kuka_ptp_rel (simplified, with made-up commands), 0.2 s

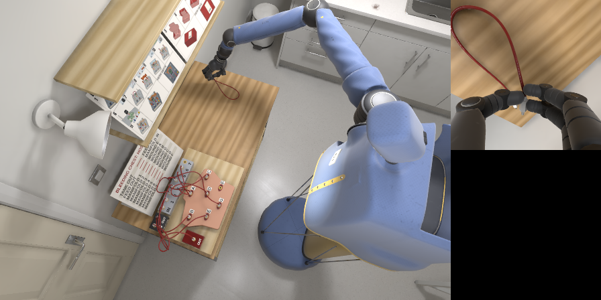R joints 83 57 -110 78 -44 0 68, 881 -560 929, 31 10 -95, 67 68 29, 0, tips 0 -14 159, 15 5 160, -15 11 161. Torso joints 916. Base. Camera 389 439 2438, 14 -35 -93, -93 -37 0

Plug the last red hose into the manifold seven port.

PTP_REL {A1 1.23, A2 3.87, A3 1.55, A4 6.85, A5 -0.94, A6 -0.18, A7 0.35}
